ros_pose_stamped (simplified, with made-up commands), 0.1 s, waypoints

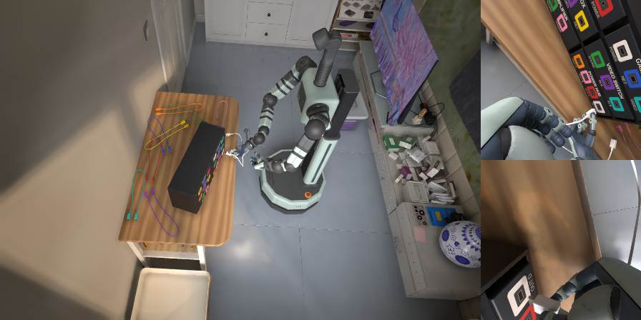R 535 167 44, 95 31 8, 7 5 -100, 3, tips 13 28 104, 13 49 105, 6 38 55, -8 36 48. L 416 306 219, 27 -95 -19, -43 -29 86, 24, tips 12 -21 104, 18 -58 106, 3 -57 105, -10 -58 102. Base. Camera 634 1270 1658, -8 -54 -83, -100 7 5
right_pose: {position: {x: 0.5349, y: 0.1671, z: 0.0439}, orientation: {x: -0.546, y: 0.405, z: -0.423, w: 0.599}}
right_gripper: {position: 0.0026}
right_thumb: {thumb_x: 0.0129, thumb_y: 0.0282, thumb_z: 0.1039}
right_index: {index_x: 0.0134, index_y: 0.0491, index_z: 0.1045}
right_middle: {middle_x: 0.0056, middle_y: 0.0376, middle_z: 0.0547}
right_ring: {ring_x: -0.0083, ring_y: 0.0357, ring_z: 0.0484}
left_pose: {position: {x: 0.4158, y: 0.3057, z: 0.2187}, orientation: {x: 0.764, y: -0.091, z: 0.246, w: 0.589}}
left_gripper: {position: 0.0236}
left_thumb: {thumb_x: 0.0124, thumb_y: -0.0214, thumb_z: 0.1041}
left_index: {index_x: 0.0176, index_y: -0.0579, index_z: 0.1056}
left_middle: {middle_x: 0.0035, middle_y: -0.0573, middle_z: 0.1050}
left_ring: {ring_x: -0.0104, ring_y: -0.0578, ring_z: 0.1022}
base: {forward: 0.0000, left: 0.0000, turn_left: 0.000}

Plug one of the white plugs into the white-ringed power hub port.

right_pose: {position: {x: 0.5466, y: 0.1623, z: 0.0439}, orientation: {x: -0.557, y: 0.406, z: -0.403, w: 0.602}}
right_gripper: {position: 0.0000}
right_thumb: {thumb_x: 0.0129, thumb_y: 0.0330, thumb_z: 0.1028}
right_index: {index_x: 0.0136, index_y: 0.0448, index_z: 0.1036}
right_middle: {middle_x: 0.0055, middle_y: 0.0377, middle_z: 0.0548}
right_ring: {ring_x: -0.0083, ring_y: 0.0340, ring_z: 0.0496}
left_pose: {position: {x: 0.4163, y: 0.3050, z: 0.2190}, orientation: {x: 0.765, y: -0.091, z: 0.245, w: 0.589}}
left_gripper: {position: 0.0235}
left_thumb: {thumb_x: 0.0126, thumb_y: -0.0211, thumb_z: 0.1041}
left_index: {index_x: 0.0176, index_y: -0.0573, index_z: 0.1046}
left_middle: {middle_x: 0.0035, middle_y: -0.0575, middle_z: 0.1051}
